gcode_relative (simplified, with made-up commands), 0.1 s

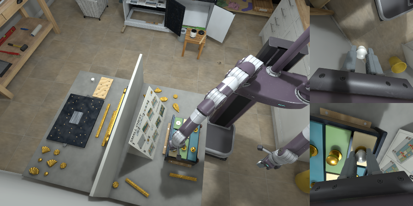R 535 -455 131, 2 0 -100, 51 -86 1, 26. L 476 54 203, 0 0 -100, -82 57 0, 26. Base. Camera 863 -513 1255, -47 -13 -87, -31 95 3

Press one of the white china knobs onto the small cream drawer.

T1 G91 G1 X0.5 Y-0.4 Z3.5 A0.0 B0.0 C0.0 S0.6
T2 G91 G1 X0.7 Y-0.6 Z-0.3 A0.0 B0.0 C0.0 S1.1
